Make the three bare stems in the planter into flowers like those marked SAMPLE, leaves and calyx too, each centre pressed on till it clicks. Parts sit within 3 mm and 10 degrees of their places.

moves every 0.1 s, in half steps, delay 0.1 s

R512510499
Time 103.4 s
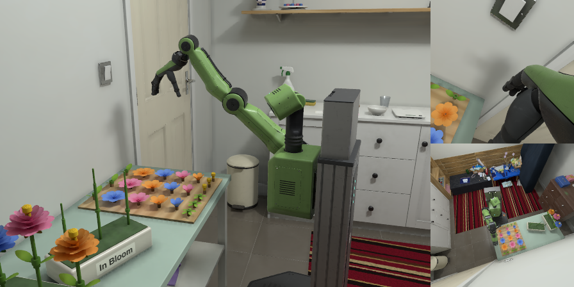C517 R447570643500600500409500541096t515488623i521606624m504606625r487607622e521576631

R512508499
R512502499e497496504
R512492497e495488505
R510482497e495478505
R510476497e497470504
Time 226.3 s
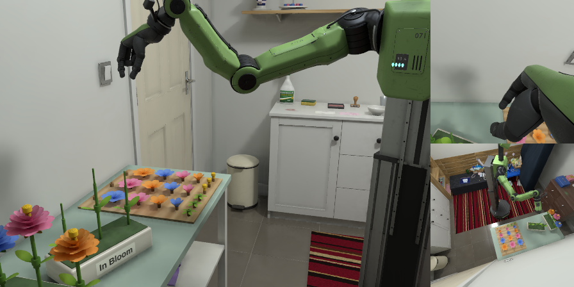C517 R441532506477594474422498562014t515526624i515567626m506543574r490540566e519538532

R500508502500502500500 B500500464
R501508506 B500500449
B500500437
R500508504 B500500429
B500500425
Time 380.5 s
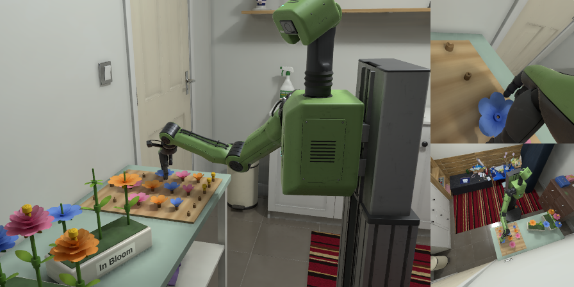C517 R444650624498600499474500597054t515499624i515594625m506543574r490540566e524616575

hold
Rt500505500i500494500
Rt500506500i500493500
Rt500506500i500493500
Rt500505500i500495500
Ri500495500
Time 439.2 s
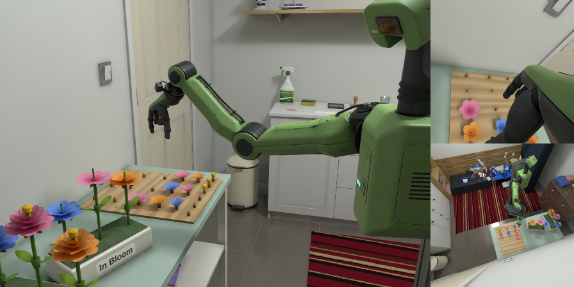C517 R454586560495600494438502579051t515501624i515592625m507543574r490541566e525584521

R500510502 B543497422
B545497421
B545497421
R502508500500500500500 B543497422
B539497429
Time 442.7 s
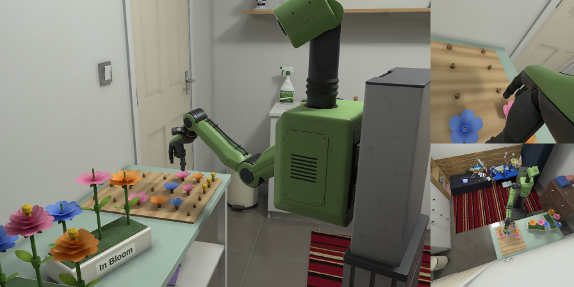C517 R459633594494600496444500583051t515501624i515592625m507543574r490541566e533615535

R490534469498492502500
R495524478
R501510490
R503502496
hold
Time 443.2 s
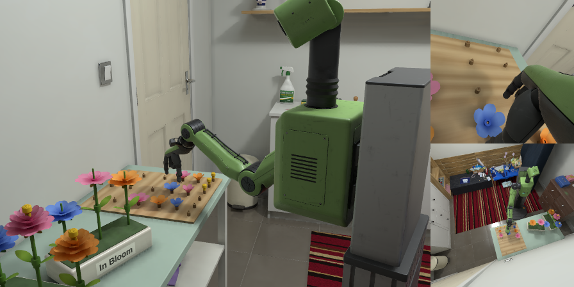C517 R457638589493600495441500581051t515501624i515592625m507543574r490541566e533618531

R506500499500500500500
hold
hold
R506498501
R508494501
R510492501
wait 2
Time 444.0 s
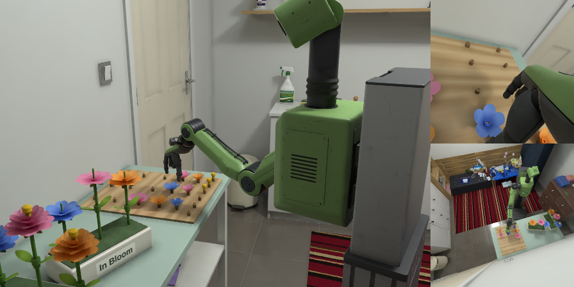C517 R457637589493600495441500581051t515501624i515592625m507543574r490541566e533618532

hold
R504508501500498500500
R500516502502496500500
R496528500502494500500
R494534499502494500500
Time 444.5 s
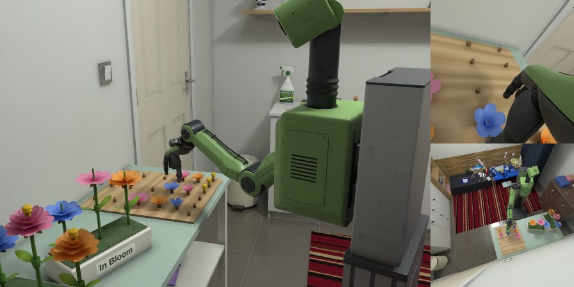C517 R456640589494600496439499579051t515501624i515592625m507543574r490541566e533619531

R498534498500494498500
R500530498
R502524500
R506524499
R506520501
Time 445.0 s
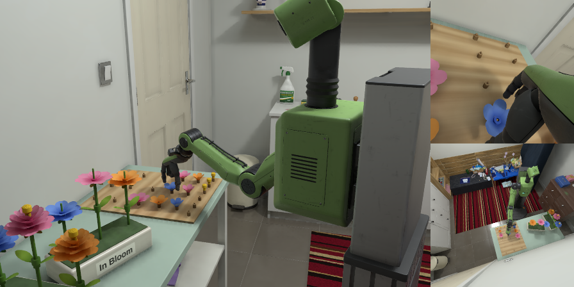C517 R455647589495600495437500578051t515501624i515592625m507543574r490541566e533620530

R506518501
R506510501
R506504499
hold
Rt500504500i500496500
Rt500511500i500488500
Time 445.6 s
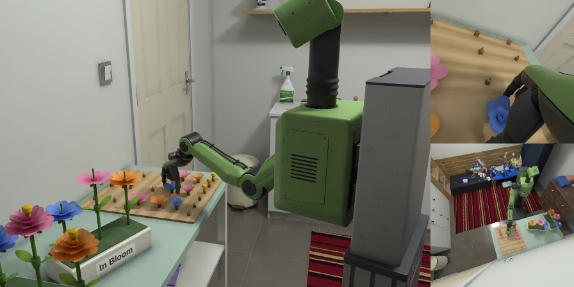C517 R455650589495600495437500578051t515501624i515592625m507543574r490541566e534621529

Rt500511500i500488500
Rt500510500i500495500
Rt500501500i500498500m500500499r500500499
Rm500500498
R506498501t500499500i500497500r500500498
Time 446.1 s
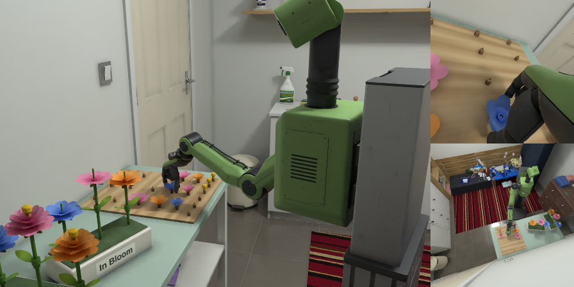C517 R455650589495600495437500578036t515512625i515582625m507543574r490541565e534621529

R506492501t500501500m500500498
R506484501t500502500
R506478499t501503500
R506470499
R504456501
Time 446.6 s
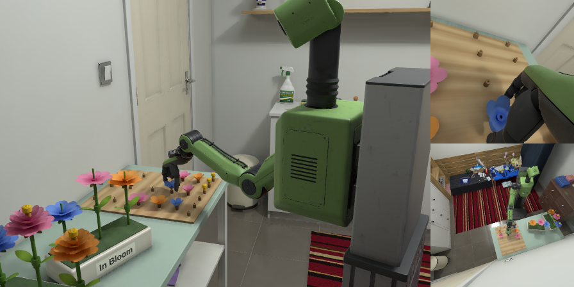C517 R455648589495600496437500578036t515511625i515580625m507543572r490541564e533620530

R502438502t500502500i501498500
R496420500500498500500
R490406499500496500500
R486396500500496500500i500498500
R488392498500494500500
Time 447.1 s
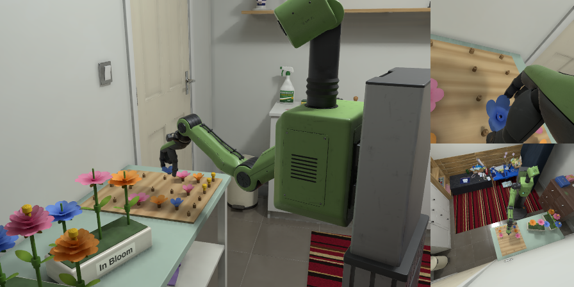C517 R453628589495600496436500577035t515512625i515580625m507543572r490541564e527611533

R489390493500494500500
R493390491500494500500
R497392488500494500500
R500398486
R504412485500496500500
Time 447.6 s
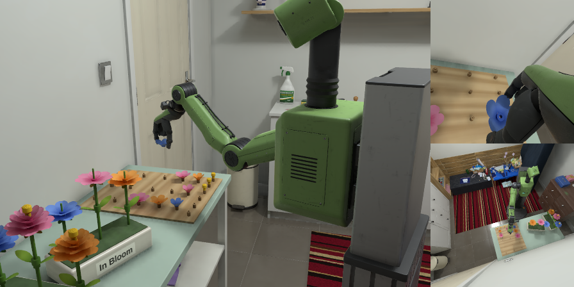C517 R449600587495600496432500574035t515512625i515580625m507543572r490541564e518595537

R506428487500496500500
R507448489
R507464493
R506484497
hold
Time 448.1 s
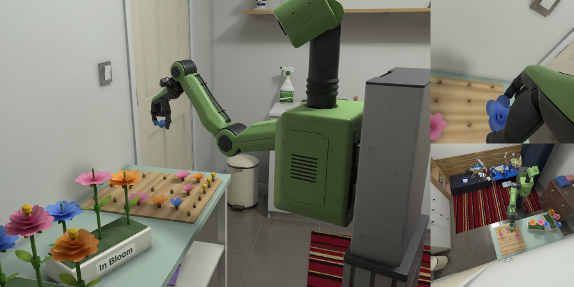C517 R449586584495600495431500572035t515512625i515580625m507543572r490541564e516587538

R506502499
hold
B499500500
B492500500
B477500500
B461500496
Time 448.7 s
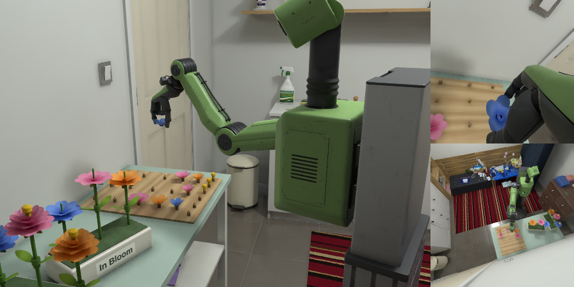C517 R449586583495600495430500572035t515512625i515580625m507543572r490541564e516587537

B449501489
B443502488
R502502502 B440502488
B445502492
B457502495
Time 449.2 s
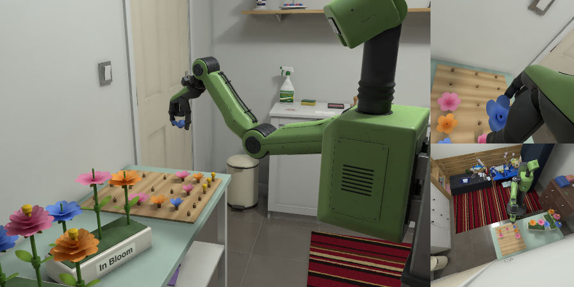C517 R473583565495600496430499572035t515512625i515580625m507543572r490541564e541586520

B472502496
hold
B501502508
R497512506500500500500 B508502523
R499516504 B511502539
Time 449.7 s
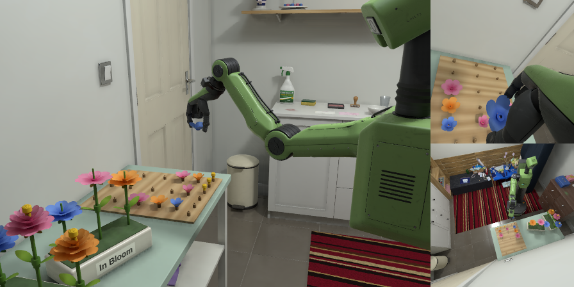C517 R481584562495600495430500572035t515512625i515580625m507543572r490541564e545585516

R498510496 B514503551
R495508493 B517503561
B520503568
B521503573
R500510500 B522503576
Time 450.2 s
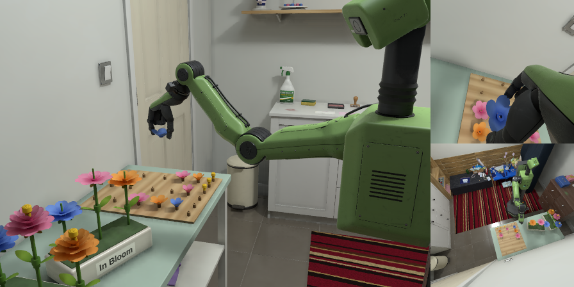C517 R451584541495600494418500558035t515512625i515580625m507543572r490541564e523585508

B523503576
B523503574
B521503570
B517503563
B514503553
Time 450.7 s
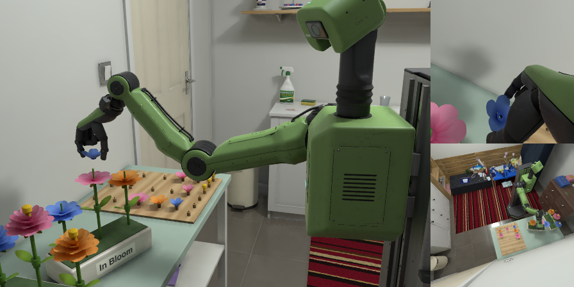C517 R409588502499600493406501534035t515512625i515580625m507543572r490541564e492587489

R512496502 B512503542
R499508508 B509503529
B505502514
R511496507
R513494504
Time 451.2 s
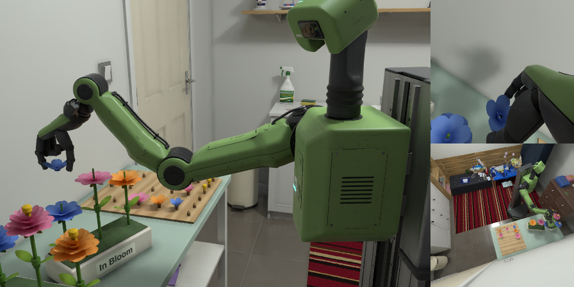C517 R398586478499600493402500521035t515512625i515580625m507543572r490541564e479587477

hold
hold
hold
hold
hold
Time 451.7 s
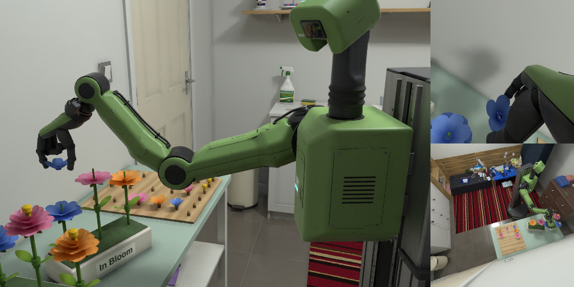C517 R398585478498600493402500521035t515512625i515580625m507543572r490541564e479587477

hold
R509506495500498500500 B500500500
R514510486502494500500
R519518471502488498500
R521524459503484496500
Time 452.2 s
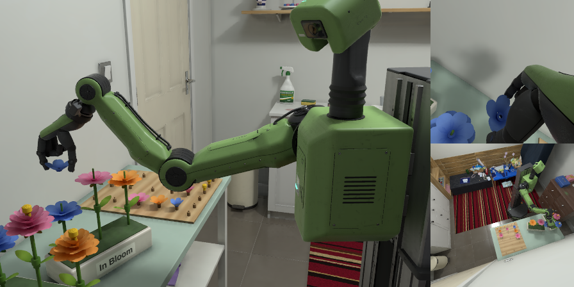C517 R400587476499600494402500518035t515512625i515580625m507543572r490541564e480589475

R524532447503480496500
R525534442501480496500
R522538449502484498500
R516538464500488498500
R510534481
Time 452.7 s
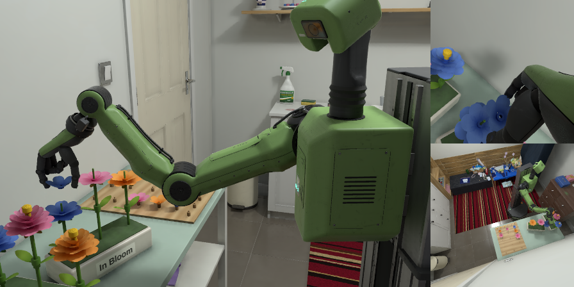C517 R404594465502600496400503504035t515512625i515580625m507543572r490541564e482595469

R505526491
R504514498
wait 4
R504500498
R503500496
hold
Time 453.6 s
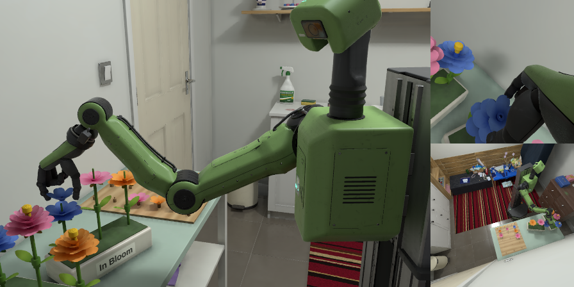C517 R405599463503600496400503502035t515512625i515580625m507543572r490541564e484599468

hold
hold
R500502498
R498506500
R500508500
R502510500
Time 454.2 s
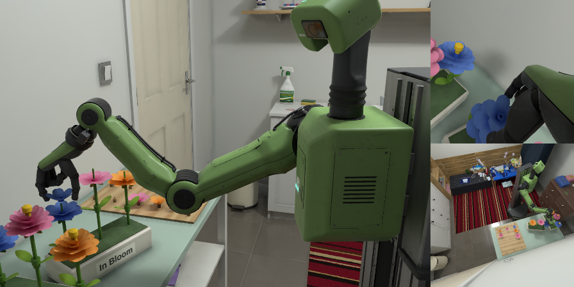C517 R404600462503600496400503502035t515512625i515580625m507543572r490541564e484599468

R502508500
R502508500
R502508500
R502508500
R504506500
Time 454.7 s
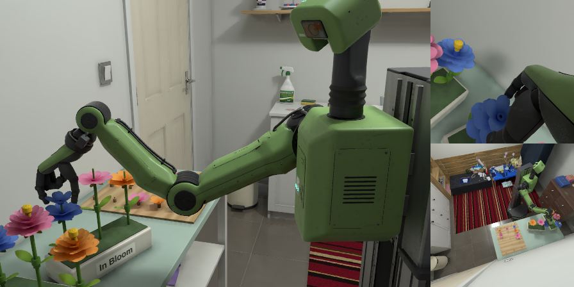C517 R404602462503600496400503502035t515512625i515580625m507543572r490541564e484600468

R504504500
hold
hold
hold
R504500500500502502500t499506500i500495500m500500499r500500499
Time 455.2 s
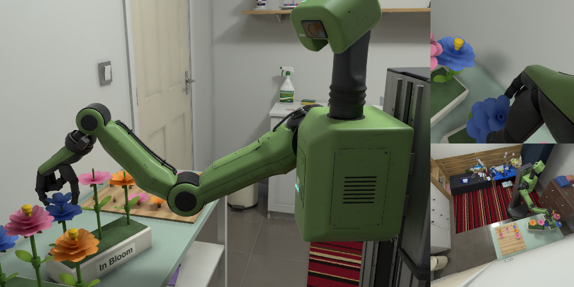C517 R404603463503600496400503502035t515512625i515580625m507543572r490541564e485601468

R504502500498502502500m500500497r500501497
R504502500498502500500t500507499i500494499r500500497
Rm500500497r500500497
R504500500498502500500r500501498
Rm500501498
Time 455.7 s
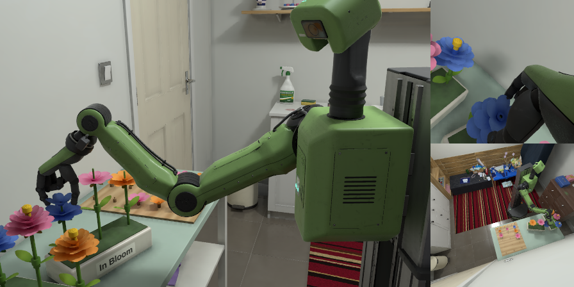C517 R404603463503600495400503503033t514513624i515578625m507544568r490541560e485601468

R506502499498502500500
hold
R504502500498502500500
hold
R504500500498502502500
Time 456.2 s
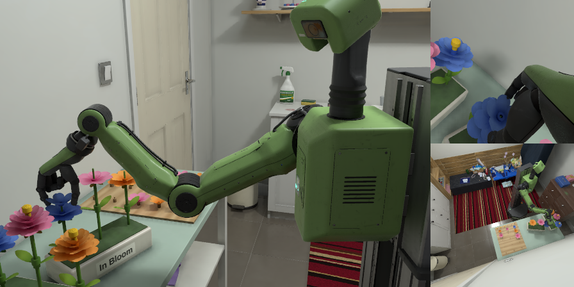C517 R404603463502600494400503505033t515513624i515578625m507545567r490542559e485602468

hold
R504500500498502500500
R504502500
R504506500
R504510500t501504500i501496500
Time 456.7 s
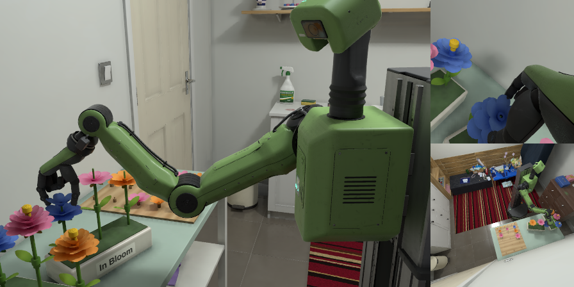C517 R404603463502600493400502506033t515513624i515578625m507545567r490542559e485602468

Rt500501500i500499500
Rt500499500i500501500
R504500498t500498500i500502500
Rt500497500i500503500
Rt500496500i500504500
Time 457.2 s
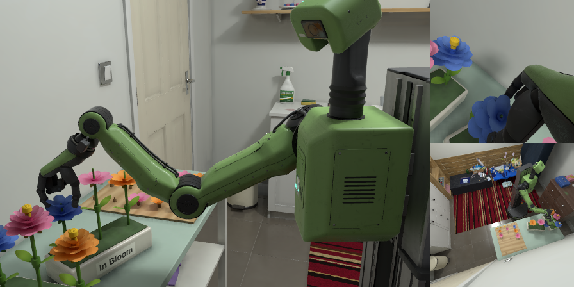C517 R404605463502600493400502506037t515511624i515581625m507545567r490542559e486603468

Rt500494500i500507500m500499503r500499503
Rt500496500m500499505r500499505
Rm500500506r500499505
Rm500500504r500499504
R504498500m500500503
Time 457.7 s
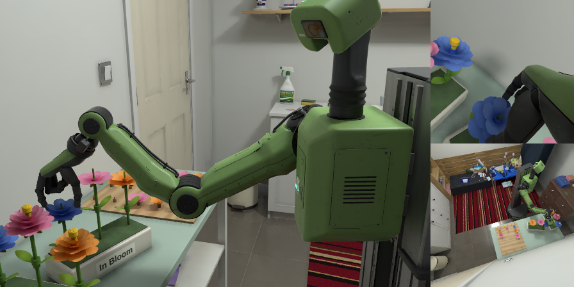C517 R404605463502600493400502506045t515506624i515587625m507544573r490541565e486603468

R504490500
R504480500
R504472500
R504468500
R504460500
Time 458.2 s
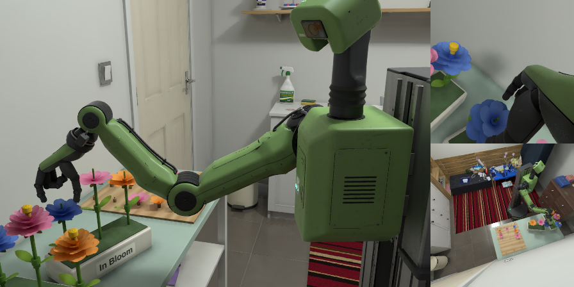C517 R404600463502600493400502506045t515506624i515587625m507544574r490540566e484601468

R504456500
R506460499
R506470499
R504484500
hold
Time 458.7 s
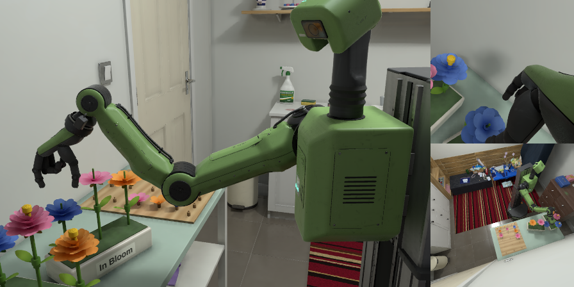C517 R404591463502600493400502506045t515506624i515587625m507544574r490540566e481593468

hold
R504500498
hold
hold
hold
R504500498
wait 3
B500500502
B500500505
B500500507
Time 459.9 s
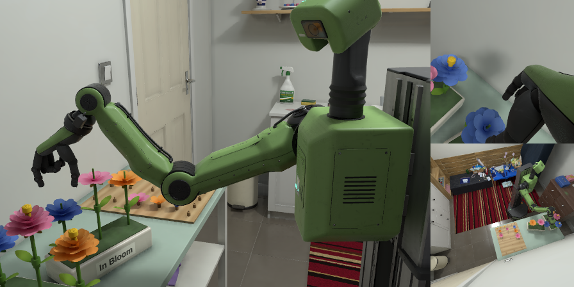C517 R404591462502600493400502506045t515506624i515587625m507544574r490540566e481593468

hold
hold
hold
R505496507500502500500
R502492518502504500500t500492500i500509500
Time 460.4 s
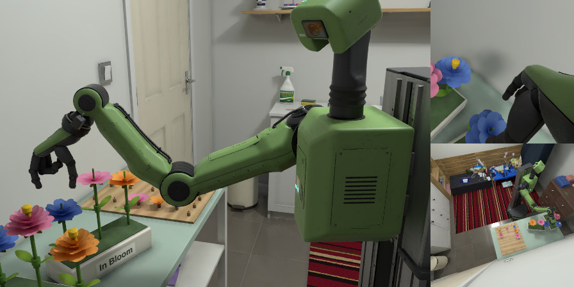C517 R404591460502600493400502505045t515506624i515587625m507544574r490540566e481593467

R500484534502508498500
R498478551502512498500i500507500
R500470568501516496500
R502464584503518496500
R506458594501520496500
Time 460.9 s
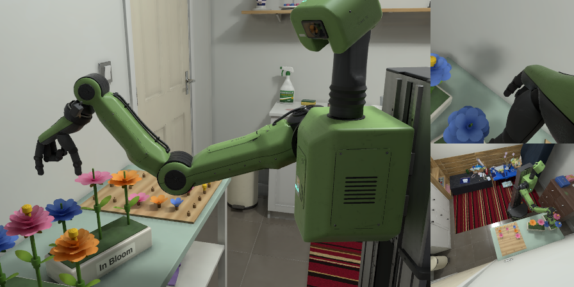C517 R403585472504600494401505515057t515498624i515597625m507544574r490540566e479588473

R510456599501522496500
R515454601500522496500
R521456602498522496500
R527464603498524496500
R531476607496526497500
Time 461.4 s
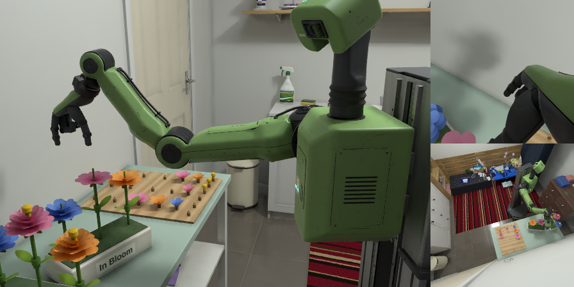C517 R404573496507599493406509534057t515498624i515597625m507544574r490540566e478576486

R531504605496528497500
R531536601496532497500
R527566589496532497500
R526584577498530498500
R527594567500528500500
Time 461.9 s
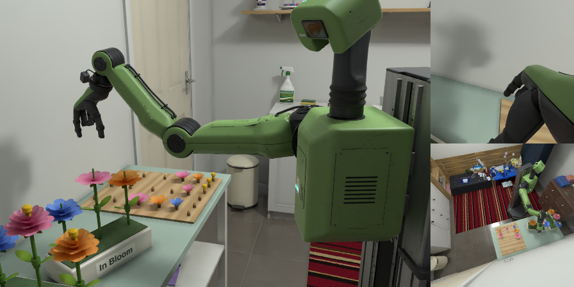C517 R408580520508599487421514559057t515498624i515597625m507544574r490540566e482576500

R530596565500528500500
R536594566502526500500
R540594566502526500500
R545592567504526500500
R549588567504526501500
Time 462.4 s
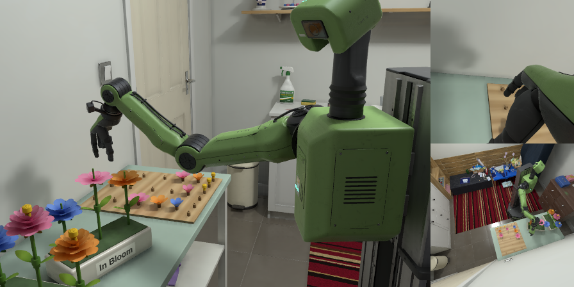C517 R412603536506599487437514577057t515498624i515597625m507544574r490540566e489590508

R553586568506524501500
R559584567506524501500
R563580567506524501500
R567576566508524503500
R569570566508522503500
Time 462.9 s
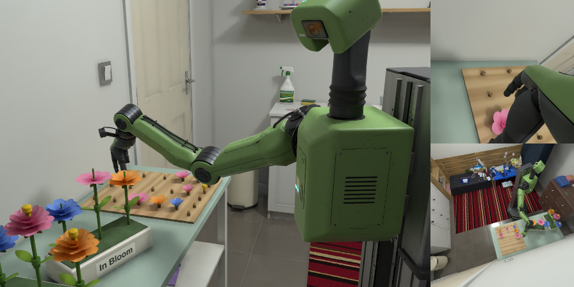C517 R420621550503600491454509588057t515498624i515597625m507544574r490540566e498600514

R568564564508520503500
R563552557508516503500
R558540545506514503500
R550528532504510501500
R543518525504506501500
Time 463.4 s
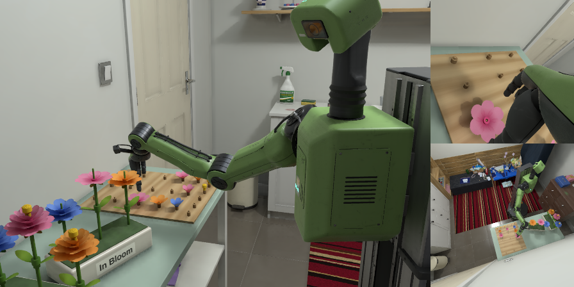C517 R430635563500600499469501595057t515498624i515597625m507544574r490540566e510608521

R534508516
hold
hold
hold
R523506505498500502500
R519516508
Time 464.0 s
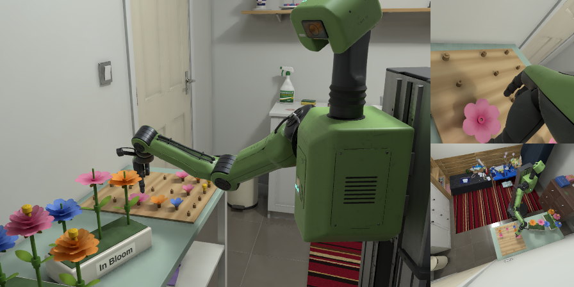C517 R431637565500600500470500595057t515498624i515597625m507544574r490540566e511609522

R513526506497502506500
R511530507497502508500
R513530504
R517528506499500504500
R521524505
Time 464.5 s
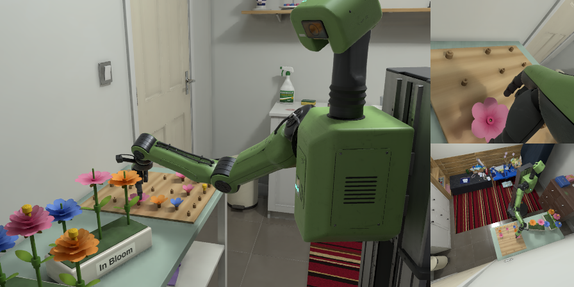C517 R429645565496600499471500596057t515498624i515597625m507544574r490540566e511611520

R523522505498498502500
R523518505
R523516505
R523508505500498500500
hold
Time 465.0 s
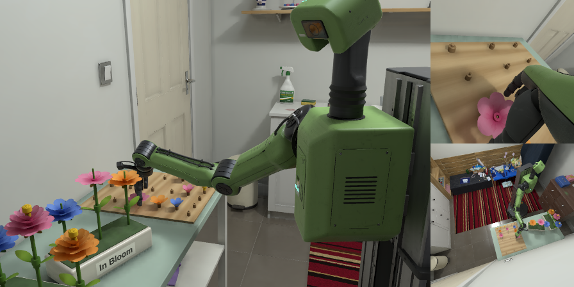C517 R428650565495600498471500596057t515498624i515597625m507544574r490540566e512612520

R523496503
Rt500506500i500494500
Ri500488500
Rt500506500i500494500
Rt500506500i500494500
Ri500496500
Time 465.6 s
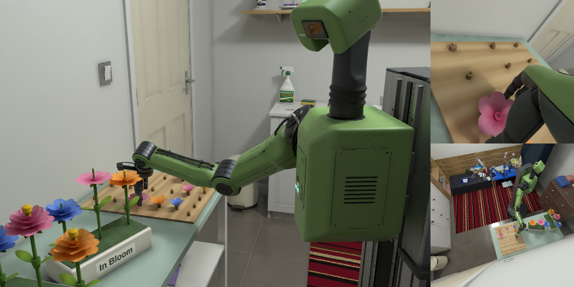C517 R428650565495600498470500595047t515504624i515588625m507544574r490540566e512612520

Rt500505500i500494500m500500497r500500498
Rt500502500i500498500m499500500r500500501
R523490505t500505500i500495500m500500499r500500499
R523482505m500500498r500501498
R523476505500502502500t501506500m500500497r500500497
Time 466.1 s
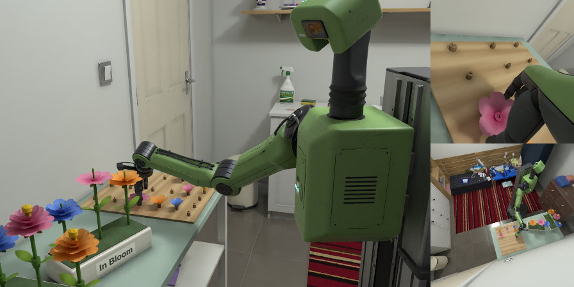C517 R428649565495600498470500595042t515507624i515585625m506544573r490540565e512612520

R525472505m500500497r500500497
R525464505498502500500
R523450507498502500500t500504500r500501499
R523432509t500503500i501497500
R524420511500502500500
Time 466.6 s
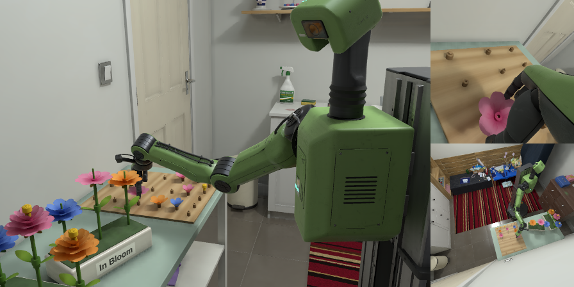C517 R428640565495600499472500596042t515507624i515585625m506544569r490541562e510608521

R524410515t499502500i500498500m500500501r500500501
R526404517m500500502
R529402519r500499502
R532402516500498500500
R536404516500496500500t501503501i501497501
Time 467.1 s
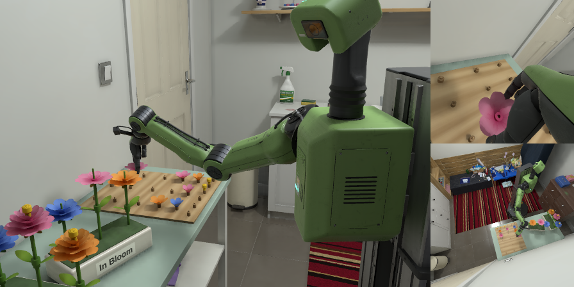C517 R428616568495600499473500596043t514507624i515585625m506544571r490541563e505597524

R540406515500494500500t501504501
R544408513500494500500t501505500i501495500m500500499r500500499
R546410512500494502500m500500498r500501498
R550416512500494502500t500505500
R550424510500492500500i500495500m500500498r500501498
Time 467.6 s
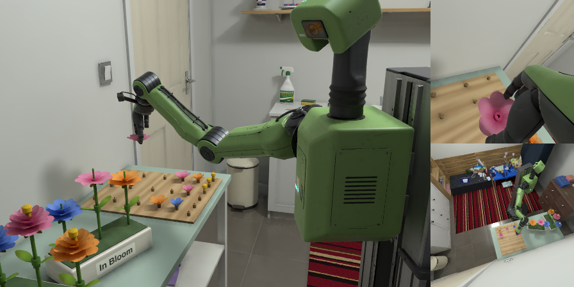C517 R432592571495600499469500595042t515507624i516585625m506544570r490541563e502587527

R547438506500492500500
R545454504500494500500
R539472503500496500500
R532486502
R526498501
